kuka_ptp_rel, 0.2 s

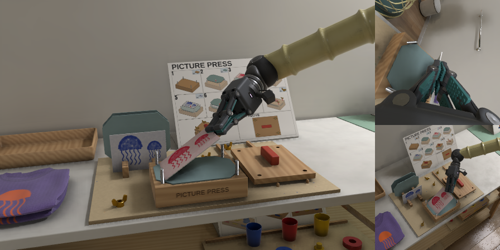R joints 105 27 57 84 -3 -67 4, 737 49 153, -50 74 -46, 4 55 84, 1. Torso joints 578. Base. Camera -13 318 376, 93 -25 -26, -26 -96 -4

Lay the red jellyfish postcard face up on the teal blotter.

PTP_REL {A1 -0.02, A2 -0.01, A3 -0.02, A4 0.06, A5 0.00, A6 0.05, A7 0.01}
GRIP(12.9)
